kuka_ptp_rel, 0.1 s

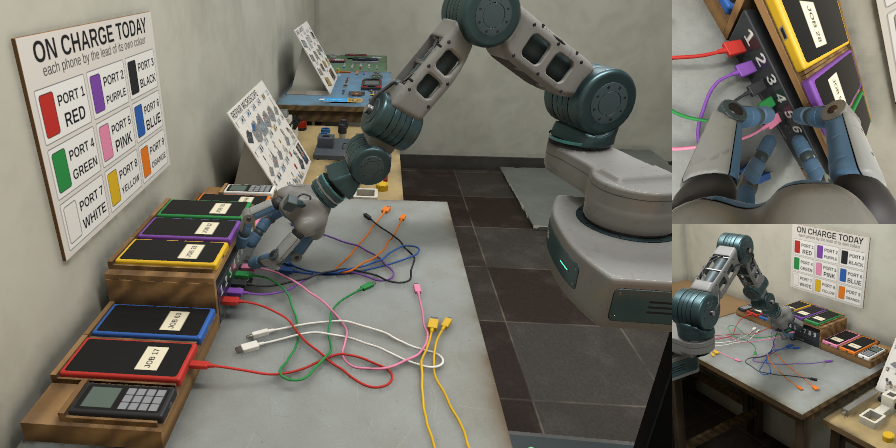R joints 73 -93 50 100 8 -19 86, 681 0 63, 75 13 -65, 31 -93 18, 40, tips 0 -30 157, 29 0 157, 0 29 158, -29 0 158. Torso joints 591. Base. Camera 432 862 530, 11 -90 -42, -99 -12 0

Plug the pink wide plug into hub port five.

PTP_REL {A1 -0.56, A2 -0.51, A3 -0.41, A4 0.66, A5 1.65, A6 0.39, A7 -2.84}
